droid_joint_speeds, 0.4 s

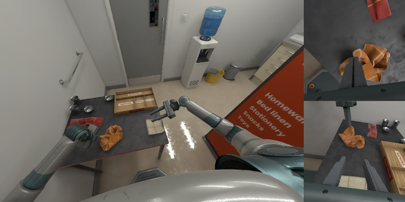R joints 21 39 -37 98 98 -62 -70, 513 -101 970, 0 87 -50, 100 -1 0, 50. L joints 6 42 -29 123 32 -92 101, 455 301 898, 22 -1 -98, 85 -50 20, 2. Torso joints 914. Base. Head -12 50. Camera 129 -16 1634, 62 -13 -77, -21 -98 0

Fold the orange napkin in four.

[0.00, 0.00, 0.00, 0.00, 0.00, 0.00, 0.00, 0.61, 0.01, -0.08, 0.05, 0.29, -0.35, 0.07, 0.27, 1.00, -0.001, 0.000, 0.000, 0.000, 0.00, 0.00]
